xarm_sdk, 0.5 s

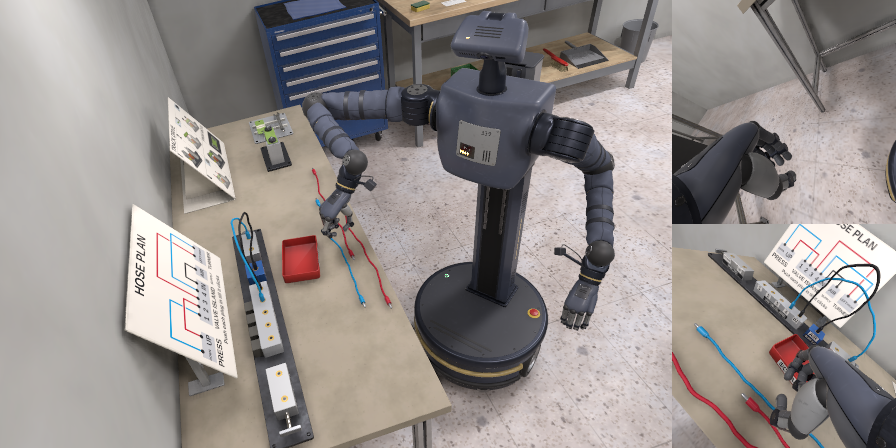R 473 -256 936, 4 12 -99, 94 -34 0, 11, tips 17 28 106, 18 66 107, 7 43 74, -10 40 66, -21 39 60. L 201 363 659, 0 0 -100, -100 0 0, 15, tips 15 -32 124, 21 -62 125, 4 -62 126, -12 -63 122, -28 -65 109. Base. Camera 1255 518 1936, -53 -53 -66, -61 78 -13
right.set_servo_cartesian([472.8, -256.4, 935.8, 179.9, -7.2, 70.2])
right.set_gripper_position(101)
right.move_thumb(17.5, 28.1, 106.3)
right.move_index(17.7, 65.7, 107.4)
right.move_middle(6.7, 43.3, 73.8)
right.move_ring(-9.9, 40.3, 66.1)
right.move_little(-21.5, 39.0, 59.6)
left.set_servo_cartesian([201.2, 363.3, 659.1, 180.0, -0.1, -90.0])
left.set_gripper_position(133)
left.move_thumb(15.1, -31.7, 124.2)
left.move_index(21.0, -61.8, 125.5)
left.move_middle(4.1, -61.8, 125.6)
left.move_ring(-12.5, -62.8, 121.7)
left.move_little(-27.7, -64.9, 109.2)
base.move(0.0, 0.0, 0.0)

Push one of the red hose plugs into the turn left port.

right.set_servo_cartesian([449.2, -239.4, 889.1, 179.9, -21.6, 58.2])
right.move_thumb(17.5, 28.0, 106.4)
right.move_index(17.8, 66.0, 107.3)
right.move_middle(6.7, 43.3, 73.9)
right.move_ring(-10.0, 40.0, 65.5)
right.move_little(-21.1, 39.0, 58.7)
left.set_servo_cartesian([201.3, 362.9, 658.9, 180.0, 0.0, -90.0])
left.set_gripper_position(135)
left.move_thumb(15.4, -31.1, 124.8)
left.move_index(21.0, -61.7, 125.5)
left.move_middle(4.1, -61.9, 125.7)
left.move_ring(-12.5, -63.0, 121.8)
left.move_little(-27.7, -65.2, 109.0)
